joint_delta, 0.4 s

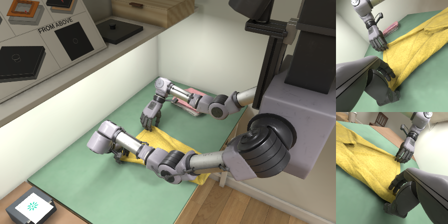R joints 43 -3 57 38 -91 -76, 615 -129 19, 1 6 -100, 14 99 6, 36, tips 15 21 124, 23 73 125, 5 73 125, -13 73 122, -34 73 109. L joints 43 -3 57 37 -92 -77, 614 125 19, 0 -6 -100, -13 99 -6, 35, tips 15 -22 124, 23 -72 125, 5 -72 125, -13 -73 121, -34 -73 109. Torso joints 493. Base. Camera 5 745 938, 40 -68 -61, -86 -52 1

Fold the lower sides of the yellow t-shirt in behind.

R500500492500506495500t500500500i500499500m500500500r500498500l500499500 L499500495500505496501t500501501i500502500m500500500r500500500l500500500 B500500500
